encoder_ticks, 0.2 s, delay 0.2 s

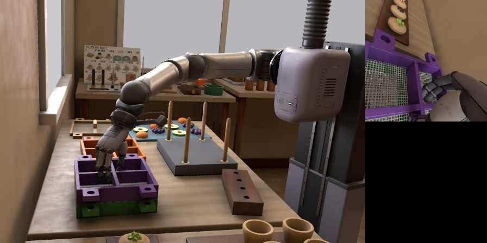R joints 89 13 78 52 -87 -43 7, 665 28 64, 0 0 -100, 83 56 0, 29, tips 13 18 104, 20 60 105, 5 60 105, -8 34 55. Torso joints 791. Base. Camera 933 831 420, -47 -85 -25, -88 47 7
3057,2195,2933,2642,1054,1564,2126,29,13,18,104,20,60,105,5,60,105,-8,34,55,791,0,0,2048

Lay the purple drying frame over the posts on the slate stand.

3052,2194,2931,2639,1052,1569,2126,6,13,23,104,20,53,105,5,53,105,-8,34,55,791,0,0,2048
